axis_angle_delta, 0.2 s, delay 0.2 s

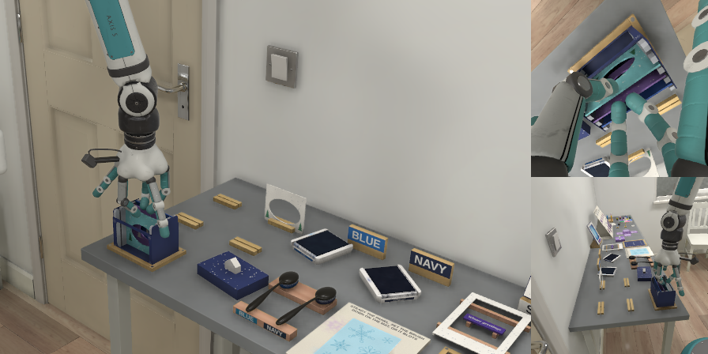R 445 -47 106, 6 9 -99, 98 19 8, 14, tips 0 -16 146, 102 -33 138, 10 12 147, -9 11 147, -99 -32 139. Camera -200 -1191 772, 59 70 -41, 78 -63 4

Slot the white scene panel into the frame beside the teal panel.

position: 0.3 -0.1 0.9; gripper: 1.5; thumb: 0.0 0.1 0.0; index: 0.7 -0.2 -0.5; middle: 0.0 0.1 0.0; ring: 0.0 0.1 0.0; little: -1.2 -0.4 -0.9
